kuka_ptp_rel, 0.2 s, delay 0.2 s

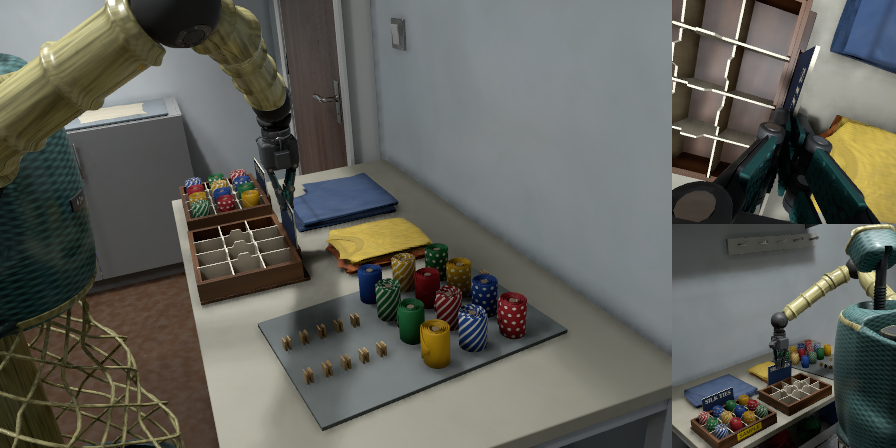R joints 119 9 61 109 114 57 -20, 591 162 144, -1 5 -100, 96 27 0, 2. Torso joints 636. Base. Camera 721 -1089 630, -1 91 -41, 100 -3 -9

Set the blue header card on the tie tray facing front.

PTP_REL {A1 0.06, A2 -0.74, A3 -0.28, A4 -0.23, A5 -0.27, A6 0.27, A7 0.48}
GRIP(0.0)
